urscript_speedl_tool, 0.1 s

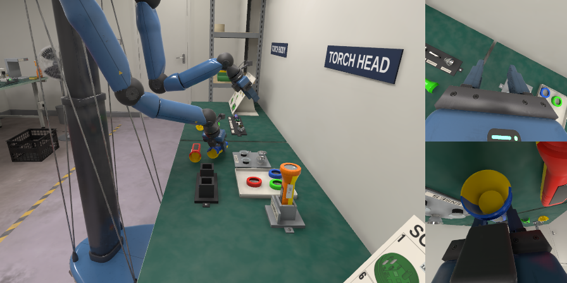R 40 474 1162, 25 80 55, -92 3 38, 43. L 199 255 1275, 63 74 22, 32 0 -95, 53. Base. Camera 511, 1 36 93, 100 -2 0

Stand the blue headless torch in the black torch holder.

speedl(in_tool([-0.085, -0.021, -0.181, 0.10, 0.20, -0.75]), a=5) # right
rq_move(165) # right
speedl(in_tool([0.000, 0.000, 0.000, 0.00, 0.00, 0.00]), a=5) # left
rq_move(111) # left
set_base([0.000, 0.000, 0.00])
